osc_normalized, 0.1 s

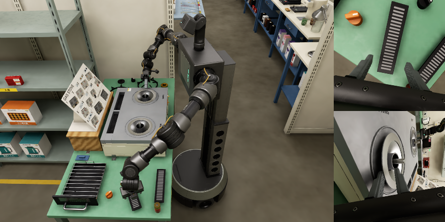R 366 -268 1048, 22 84 -49, 12 47 87, 24. L 566 542 942, 5 -29 -96, -99 -17 0, 74. Base. Camera 491 1264 2120, -14 -75 -65, -98 21 -4

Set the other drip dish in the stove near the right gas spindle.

[-0.013, -0.048, 0.027, 0.000, 0.000, 0.000, 0.57, 0.000, 0.000, 0.000, 0.000, 0.000, 0.000, -0.35, 0.000, 0.000, 0.000]
